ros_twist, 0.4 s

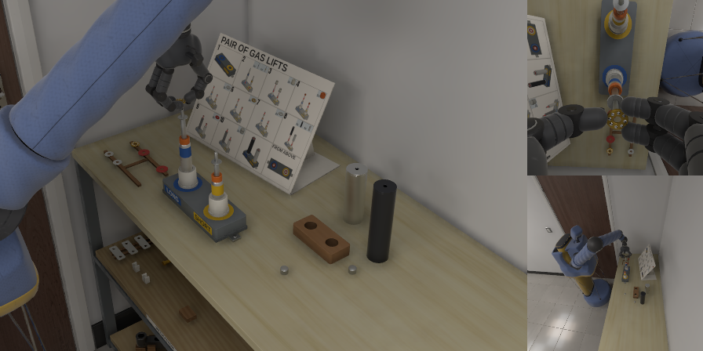R 619 -19 266, -1 1 -100, -100 4 1, 14, tips 0 -20 159, 15 15 160, -15 18 160. Base. Camera -179 -1323 1114, 51 64 -57, 78 -62 0

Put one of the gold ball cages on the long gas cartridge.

twist: {linear: {x: -0.002, y: -0.002, z: -0.016}, angular: {x: 0.00, y: 0.00, z: 0.00}}
gripper: {position: 0.011}
thumb: {thumb_x: 0.000, thumb_y: 0.000, thumb_z: 0.000}
index: {index_x: 0.000, index_y: 0.000, index_z: 0.000}
middle: {middle_x: 0.000, middle_y: 0.000, middle_z: 0.000}
cmd_vel: {linear: {x: 0.000, y: 0.000}, angular: {z: 0.000}}
